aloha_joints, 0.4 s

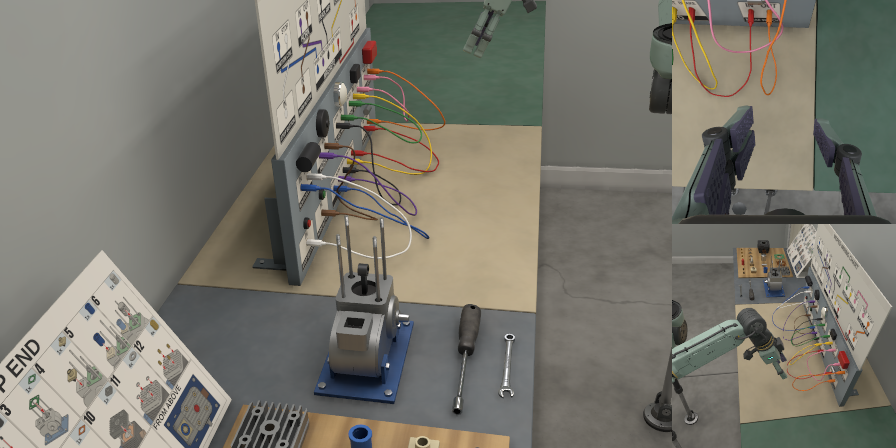R joints 99 109 -65 114 109 -81 20, 638 -234 240, 42 1 -91, 2 -100 0, 60. Torso joints 610. Base. Camera 513 1501 812, 24 -82 -52, -97 -23 -8
[1.736, 1.900, -1.127, 1.982, 1.910, -1.407, 0.357, 0.50, 0.610, 0.000, 0.000, 0.000]

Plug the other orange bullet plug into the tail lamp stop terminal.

[1.727, 1.898, -1.126, 1.973, 1.916, -1.427, 0.351, 0.50, 0.611, 0.000, 0.000, 0.000]
